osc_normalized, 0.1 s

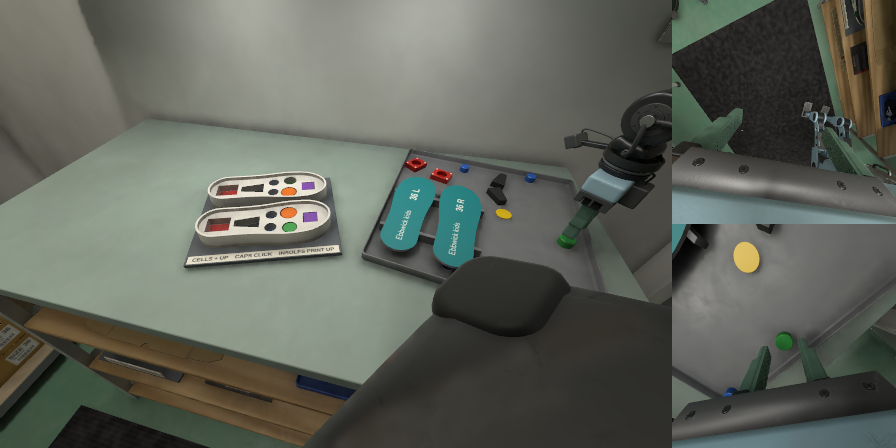R 176 -646 52, 0 1 -100, -10 -100 -1, 39. L 359 480 320, 0 0 -100, 0 -100 0, 110. Base. Head -41 44. Camera 187 -55 424, 54 -48 -69, -66 -75 0

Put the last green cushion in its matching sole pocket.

[0.000, 0.000, 0.000, 0.000, 0.000, 0.000, 0.29, 0.000, 0.000, 0.000, 0.000, 0.000, 0.000, -1.00, 0.000, 0.000, 0.000, 0.000, 0.000]
